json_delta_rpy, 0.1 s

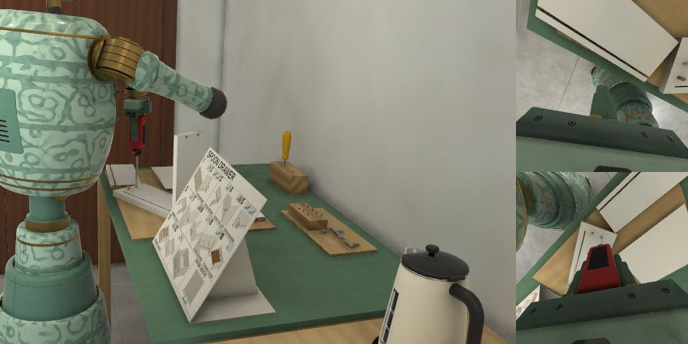R 305 -75 205, 1 -4 -100, 93 37 0, 42. L 307 112 88, 0 -4 -100, -42 -91 4, 0. Base. Camera -1096 -1290 644, 84 46 -28, 50 -87 7

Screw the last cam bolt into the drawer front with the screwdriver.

{"right": {"position": {"x": 0.2, "y": 0.2, "z": 12.1}, "grip": 0.29}, "left": {"position": {"x": -0.8, "y": 10.1, "z": 6.3}, "rotation": {"roll": -0.4, "pitch": 0.6, "yaw": 2.2}}}
